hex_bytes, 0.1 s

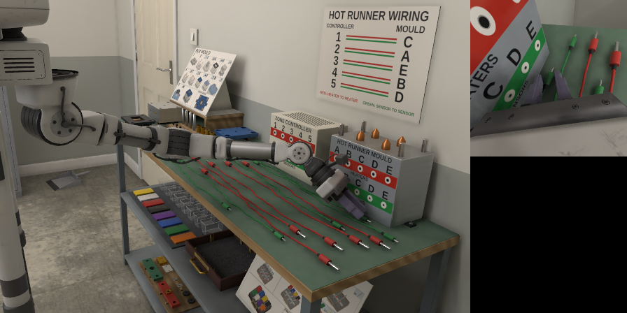R 351 482 988, 71 59 -39, -50 1 -87, 25. Base. Camera 505, 1 32 95, 100 -3 0

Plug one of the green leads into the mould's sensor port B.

7F4803808800800800C50800800800
